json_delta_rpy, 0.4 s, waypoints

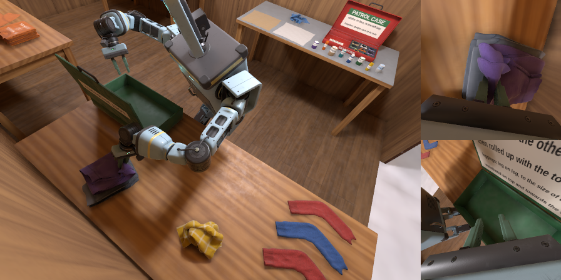R 399 -250 265, -1 58 -82, 94 -26 -19, 35. L 609 133 66, 40 2 -91, 91 4 41, 13. Base. Camera 612 689 941, -41 -42 -81, -81 58 11

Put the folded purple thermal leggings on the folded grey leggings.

{"right": {"position": {"x": -0.1, "y": -0.5, "z": 0.1}, "rotation": {"roll": -0.3, "pitch": -0.1, "yaw": -0.4}}, "left": {"position": {"x": -2.8, "y": -0.5, "z": -2.0}, "rotation": {"roll": -0.1, "pitch": 3.0, "yaw": 0.0}, "grip": 0.25}, "base": {"forward": -0.1, "left": 0.1, "turn_left": 0.0}}
